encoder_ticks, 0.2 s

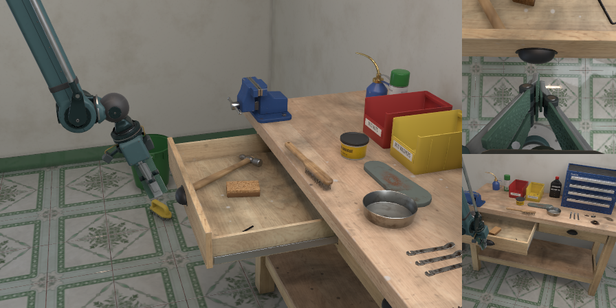R joints -44 36 164 0 71 -1, 532 484 77, 23 23 -95, 70 -71 0, 0. Torso joints 184. Camera 1467 -664 931, -45 77 -45, 87 50 -1
1550,2458,3915,2051,2856,2038,0,184

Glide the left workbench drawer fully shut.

1550,2488,3928,2053,2867,2035,0,184
